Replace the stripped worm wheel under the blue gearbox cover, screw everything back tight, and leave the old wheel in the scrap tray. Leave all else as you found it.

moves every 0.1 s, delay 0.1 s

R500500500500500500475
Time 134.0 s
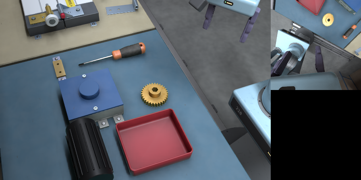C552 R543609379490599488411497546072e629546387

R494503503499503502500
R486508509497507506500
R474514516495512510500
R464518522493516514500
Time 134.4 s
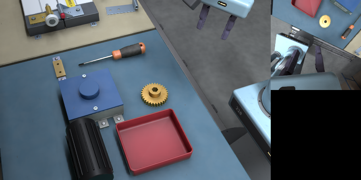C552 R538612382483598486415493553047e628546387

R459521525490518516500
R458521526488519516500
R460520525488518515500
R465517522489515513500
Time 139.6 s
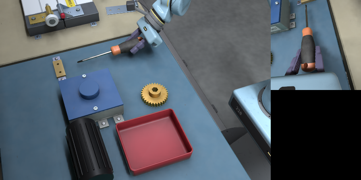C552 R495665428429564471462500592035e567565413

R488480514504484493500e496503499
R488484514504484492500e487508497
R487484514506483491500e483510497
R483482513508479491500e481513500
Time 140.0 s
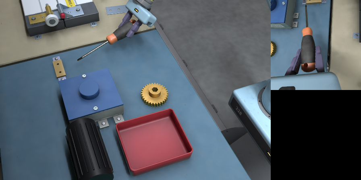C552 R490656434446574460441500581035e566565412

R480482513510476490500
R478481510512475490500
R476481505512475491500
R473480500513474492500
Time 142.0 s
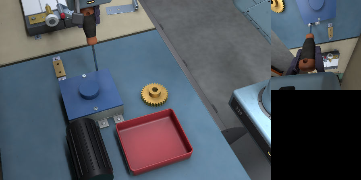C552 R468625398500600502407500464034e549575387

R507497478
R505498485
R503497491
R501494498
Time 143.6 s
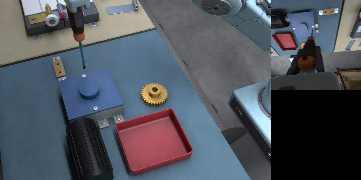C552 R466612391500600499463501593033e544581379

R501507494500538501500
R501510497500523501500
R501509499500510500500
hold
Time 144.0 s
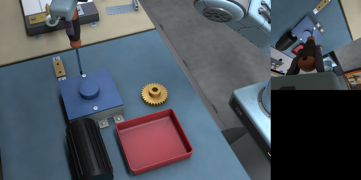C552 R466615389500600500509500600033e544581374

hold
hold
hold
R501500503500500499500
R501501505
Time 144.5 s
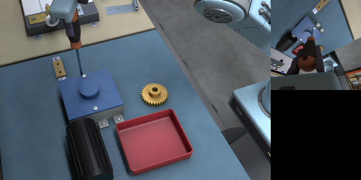C552 R466616389500600500510500599033e544581374

R501502505500500499500
R501503502
R500504501
R500504500
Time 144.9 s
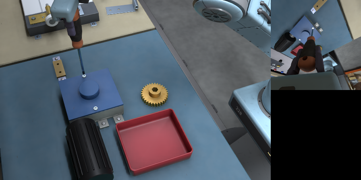C552 R466617391501600500510500599033e544581374

R500505500
R500505500
R500505500
R500500500
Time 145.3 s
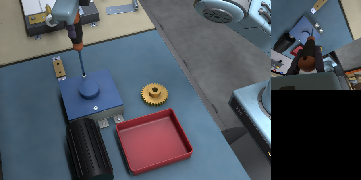C552 R466619391501600500510500599033e544581374

hold
hold
hold
hold
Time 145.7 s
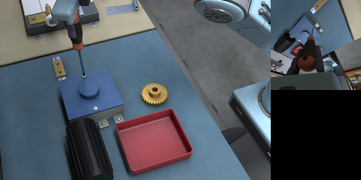C552 R466619391501600500510500599033e544581374

hold
R500502500
R499504500500496499500
R496504500500477499500
R493504499500457499500
R493504497500448499500
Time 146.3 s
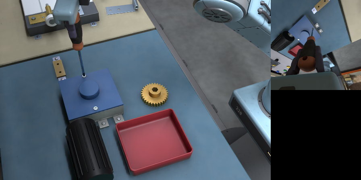C552 R466619391501600500496500600033e544581375

R493504496500445499500
R494503495500445499500
R495503494500445499500
R496503493500445500500
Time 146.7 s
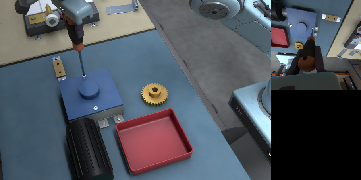C552 R463619390501600501425500566033e542583379

R497503492500444499500
R499503491500443499500
R501503492500442500500
R503503493500443500500
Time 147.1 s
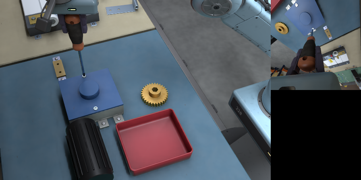C552 R462619386500600502401500488033e543582381

R504503493500442499500
R506503494500442499500
R507503496500442500500
R507503498500443500500
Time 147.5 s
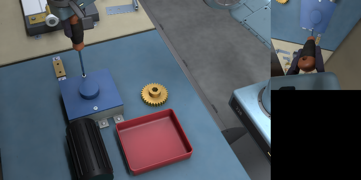C552 R464619383498600501444500417033e546578382

R507503500500445499500
R507503501500446499500
R507503503500447500500
R506503504500447500500
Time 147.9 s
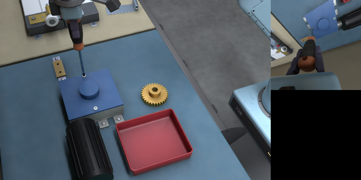C552 R468619383498600500524500403033e550574386

R505503505501447499500
R504503506501448499500
R503503507500449500500
R501502508500452499500
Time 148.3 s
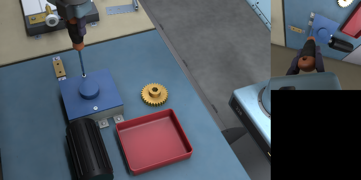C552 R470619385499600499586500449033e552572391

R500499505500468499500
R500495502500490500500
R500494498500517500500
R499496494500538500500
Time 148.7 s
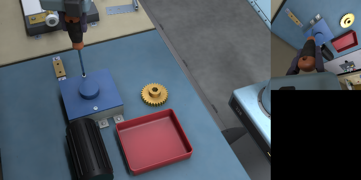C552 R471618387500600498600500492033e552572394

R497500493500547501500
R496499494500550501500
R495499494499551500500
R494500495499551500500
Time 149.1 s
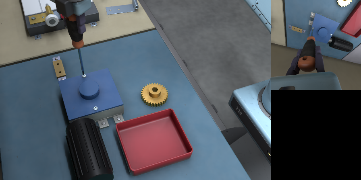C552 R470617385499600499573500432033e552572390

R494500497500552500500
R493499498500553500500
R492500499500554500500
R492500501500555500500
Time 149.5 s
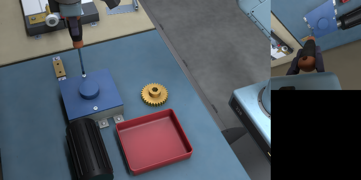C552 R467617383498600500503500400033e549575385

R493500503500557501500
R493500505500557501500
R494500506499557500500
R496501507499557500500
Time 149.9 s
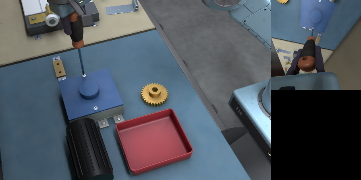C552 R464617384498600502427500431033e545579381

R498500508500556500500
R499499508500557500500
R500500507500557501500
R503500508500555501500
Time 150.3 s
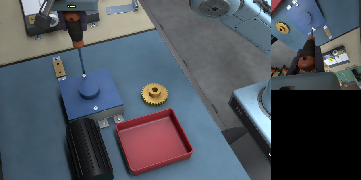C552 R462617387500600502401500511033e541583380

R504499507499554500500
R505500506499554500500
R506500505500554500500
R508499503500554501500
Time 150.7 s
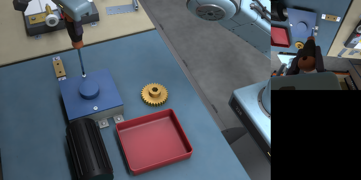C552 R463617390502600501441500581033e542584378

R507500502500553501500e507493491
R506499501500536500500
R502500501500514500500
hold
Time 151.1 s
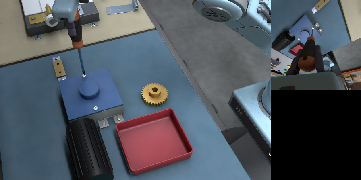C552 R466617391502600500508500600033e544581375

hold
R501504500
R500508500499496500500
R497506499499477500500
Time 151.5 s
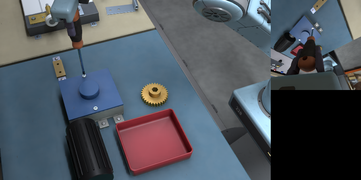C552 R466618391502600500510500599033e544581374

R494503498500457499500
R492503497500448499500
R493503496500445499500
R494503494500445499500
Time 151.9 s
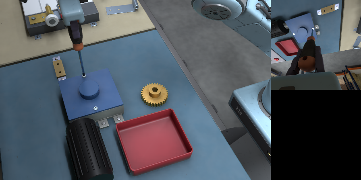C552 R464619391501600501459500591033e543582377

R495503493500445499500
R496503493500444499500
R498503492500443499500
R500503492500443499500
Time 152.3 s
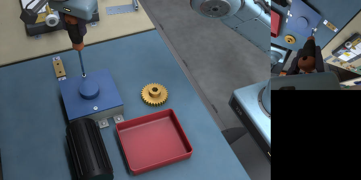C552 R462619388500600502405500531033e542582380

R501503492500443499500
R503503492500442499500
R505502493500442499500
R506502495500443499500
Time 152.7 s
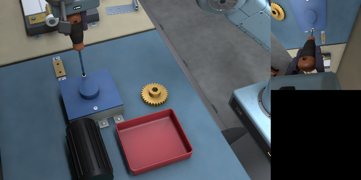C552 R463619384499600502415500448033e544580381

R507502496500442499500
R507502498500444499500
R508502500500445499500
R507502501500447499500
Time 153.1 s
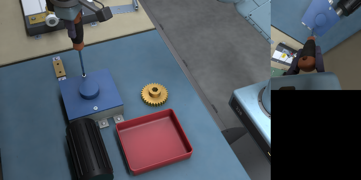C552 R466619383498600500485500401033e548575384

R507503503500447500500
R506503504500448499500
R505503505500448499500
R504503506500449499500
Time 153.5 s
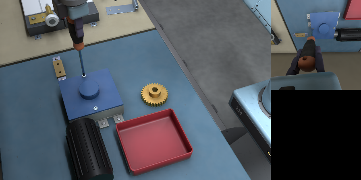C552 R469619384498600499561500420033e552572389

R503503507499450500500
R502502507500453499500
R500499504500469499500
R500494502499491499500
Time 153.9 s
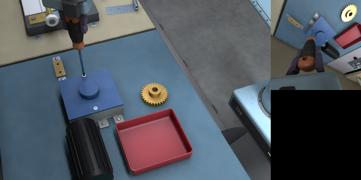C552 R471618387499600498599500483033e553572394

R500494498499517500500
R499497495500538500500
R497499493500549500500
R496499494500551501500
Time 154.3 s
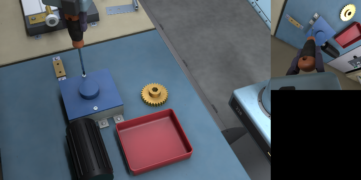C552 R471617386500600498594499465033e552572392

R495499494500551501500
R494500495500551500500
R493501497499552500500
R493499498499553500500
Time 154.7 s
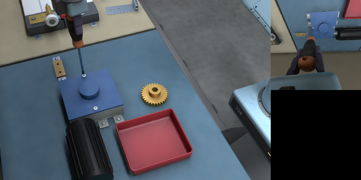C552 R468617383498600499543500409033e551573387

R493499499500554500500
R492500501500556500500
R492500503500556500500
R494500505500556500500
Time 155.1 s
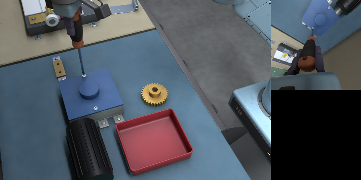C552 R465617383498600500462500408033e547577383

R494500505499557500500
R496499506499557501500
R497500508500556500500
R499500508500556500500
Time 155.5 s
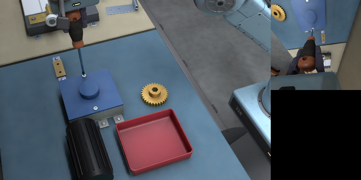C552 R462617385499600501405500469033e543581381

R500500508500556500500
R503500508499555500500
R504500508499554501500
R506500506500554500500e505495497
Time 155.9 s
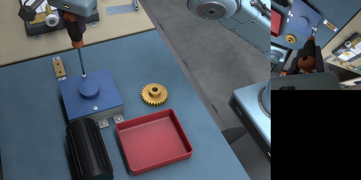C552 R462617389501600501414500550033e541584380

R507499504500554500500
R507500504500554500500
R507500502500553501500
R505503500500536501500
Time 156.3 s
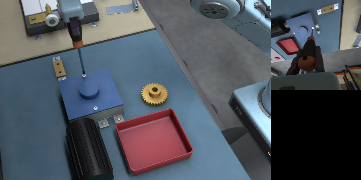C552 R465617391502600500478500598033e543582377

R502507500
R498506500500484500500
R494503499500460499500
R493502498500448499500
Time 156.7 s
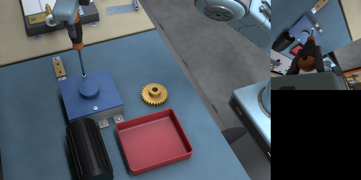C552 R466618391501600500500500600033e544581375

R493502496500445499500
R494502495500444499500
R495502494500445499500
R496502493500445499500
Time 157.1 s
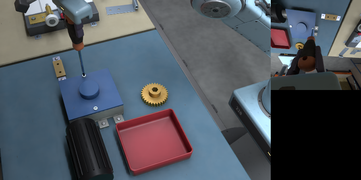C552 R463618390501600502428499569033e542582379

R498502492500443499500
R499502492500442499500
R501502492500442499500
R503502492500443499500
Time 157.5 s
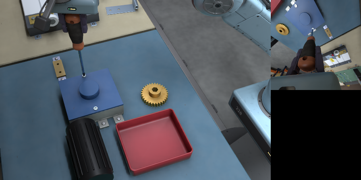C552 R462618386499600502400500492033e543581381

R505502493500443499500
R506502494500442499500
R507502495500443499500
R508502498500444499500
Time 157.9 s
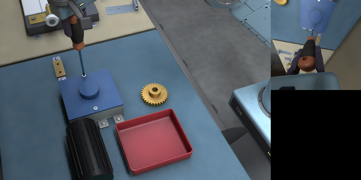C552 R464618383498600501441500419033e546578383

R508502499500445499500
R507502501500446499500
R507502503500447499500
R506502504500448499500
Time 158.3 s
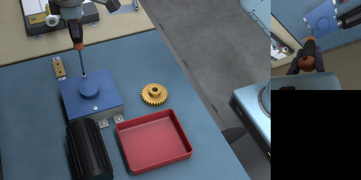C552 R468618383498600500521500402033e550573387

R505502505500449499500
R505502506500449499500
R504502507500449499500
R502502507500451499500
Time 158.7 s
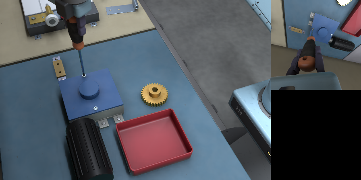C552 R470618385499600499584500446033e552572391

R501502505500465499500
hold
R500502501499497499500
R500502501499500499500
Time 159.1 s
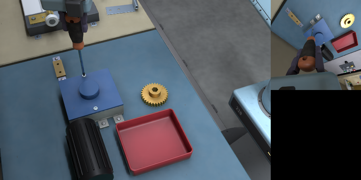C552 R471618387499600499600501493033e553571394

hold
hold
R500499500
R500494500500502499500
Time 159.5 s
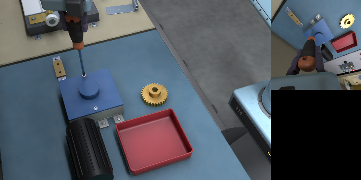C552 R471618387499600498600501494033e553571395

R500493497499518500500
R499496495499537500500
R497499494500548500500
R496500493500551500500
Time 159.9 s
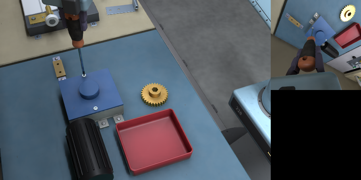C552 R471616386499600498594500467033e552572393

R495500494500551500500
R494500496500552500500
R493500496500552500500
R493499497500553501500
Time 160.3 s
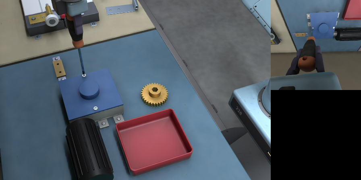C552 R468617384499600499544500410033e551573388

R493500499500554500500
R492500501499556500500
R492500503500556500500
R494499504500556500500
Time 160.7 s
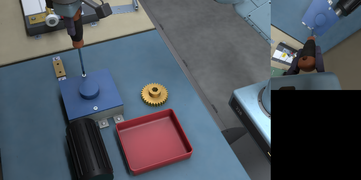C552 R465617383498600500464500407033e547577383

R494500506500556501500
R495500507499557501500
R497500507499557500500
R499500508500557500500
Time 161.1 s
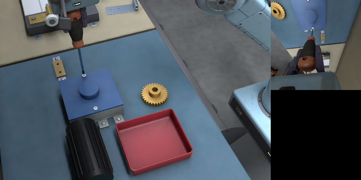C552 R463616385499600501406500466033e543581381

R501500508500556500500
R503500508499556500500e500500501
R504500508499555500500e502499500
R505500507500554500500e503498497
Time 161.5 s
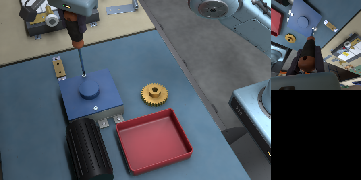C552 R463617389501600501413500549033e542583380

R506499504500554500500e504497494
R507499503500554501500
R508500502500553501500
R506503501500537500500
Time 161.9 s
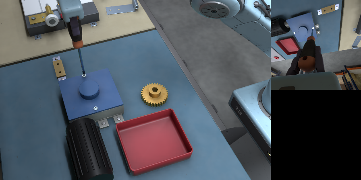C552 R465617391502600500477500597033e543582378

R502507501
R498507500500487500500
R495503499500462500500
R493502498500449499500
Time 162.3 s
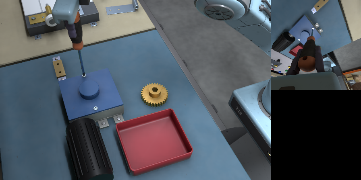C552 R466618391501600500501500600033e545580375

R492502496500445499500
R494502495500445499500
R495502494500445499500
R496502493500444499500
